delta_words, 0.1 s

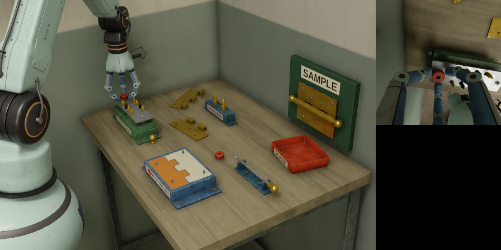R -248 641 1372, -1 100 -1, 15 -1 -99, 32, tips 0 -24 147, 21 13 147, -21 12 146. Base. Camera 728, -3 49 87, 100 6 0

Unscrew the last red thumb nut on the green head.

R right 0 cw 10 open 1t500501500i500500500m500500500 B500500500
